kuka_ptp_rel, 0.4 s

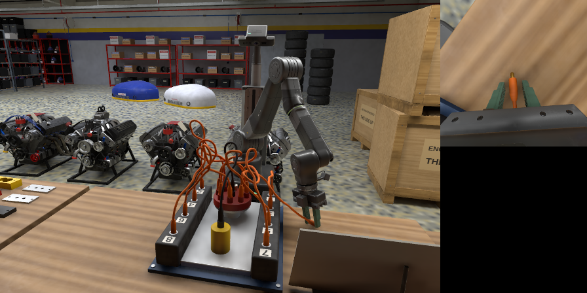R joints -37 43 89 15 40 71, 485 291 25, 1 22 -98, 71 69 16, 33. Torso joints 408. Base. Camera 1448 170 577, -93 -21 -29, -22 98 1

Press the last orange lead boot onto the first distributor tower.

PTP_REL {A1 0.02, A2 0.06, A3 -0.06, A4 -0.02, A5 0.10, A6 0.00}
GRIP(0.1)
